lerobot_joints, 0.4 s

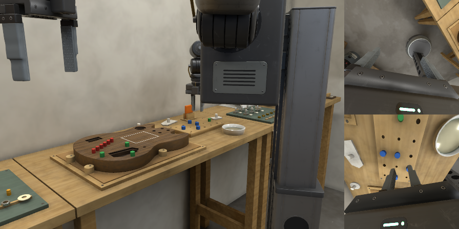R joints 98 100 -115 119 -75 -9 30, 251 -573 112, 1 1 -100, -98 20 0, 32. L joints 3 132 5 131 -65 36 140, 321 460 404, 0 0 -100, 0 -100 0, 110. Torso joints 834. Base. Camera 33 863 443, 23 -94 -24, -97 -23 -1
{"right_j1.pos": 97.9, "right_j2.pos": 100.0, "right_j3.pos": -115.3, "right_j4.pos": 119.1, "right_j5.pos": -74.7, "right_j6.pos": -9.2, "right_j7.pos": 29.7, "right_grip.pos": 29, "left_j1.pos": 2.9, "left_j2.pos": 132.2, "left_j3.pos": 5.4, "left_j4.pos": 130.7, "left_j5.pos": -64.6, "left_j6.pos": 35.9, "left_j7.pos": 140.0, "left_grip.pos": 100, "t1.pos": 833.9, "forward.pos": 0.0, "left.pos": 0.0, "turn_left.pos": 0.0}

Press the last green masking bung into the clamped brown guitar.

{"right_j1.pos": 88.2, "right_j2.pos": 105.1, "right_j3.pos": -111.1, "right_j4.pos": 101.9, "right_j5.pos": -67.4, "right_j6.pos": -4.0, "right_j7.pos": 7.6, "right_grip.pos": 29, "left_j1.pos": 2.7, "left_j2.pos": 132.1, "left_j3.pos": 5.4, "left_j4.pos": 130.8, "left_j5.pos": -64.5, "left_j6.pos": 35.7, "left_j7.pos": 140.2, "left_grip.pos": 100, "t1.pos": 835.4, "forward.pos": 0.0, "left.pos": 0.0, "turn_left.pos": 0.0}
